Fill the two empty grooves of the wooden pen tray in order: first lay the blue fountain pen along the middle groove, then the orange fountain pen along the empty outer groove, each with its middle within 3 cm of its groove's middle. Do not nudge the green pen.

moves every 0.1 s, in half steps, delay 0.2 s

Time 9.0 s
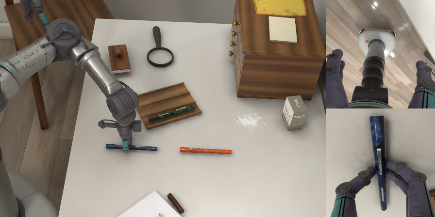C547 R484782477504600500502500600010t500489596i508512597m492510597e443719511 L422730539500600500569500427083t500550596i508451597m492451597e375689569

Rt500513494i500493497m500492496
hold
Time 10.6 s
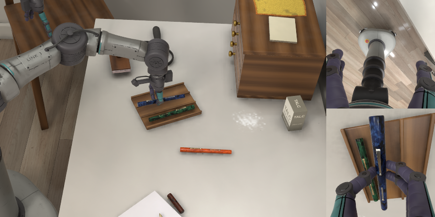C547 R505771511502600501465500594008t500491595i508511596m492510596e449720505 L422730539500600500569500427083t500550596i508451597m492451597e375689569

R502502504
hold
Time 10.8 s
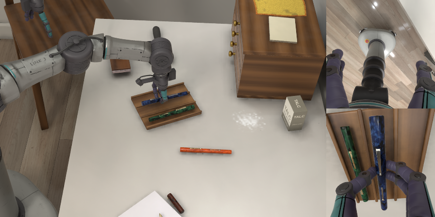C547 R506774515503600501461500592008t500491595i508511596m492510596e451723502 L422730539500600500569500427083t500550596i508451597m492451597e375689569

hold
R500506498500502500500
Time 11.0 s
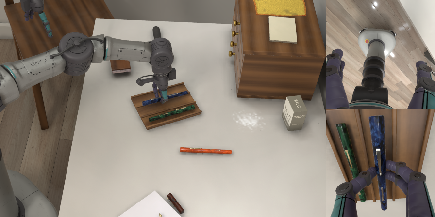C547 R506774515503600502461500592008t500491595i508511596m492510596e452723502 L422730539500600500569500428083t500550596i508451597m492451597e375689569

R500512498
R500516500500502500500
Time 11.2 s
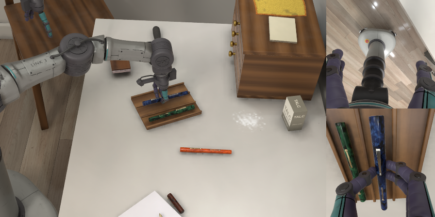C547 R507774515503600502461500592008t500491595i508511596m492510596e452723502 L422730539500600500569500427083t500550596i508451597m492451597e375689569

R498518500500504500500
R498516500
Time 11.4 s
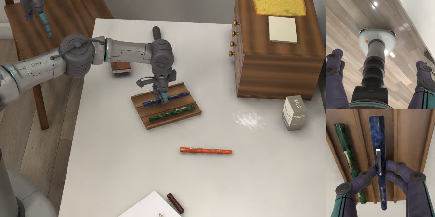C547 R507776515503600501462500592008t500491595i508511596m492510596e452724501 L422730539500600500569500427083t500550596i508451597m492451597e375689569

R500510500
R500504500
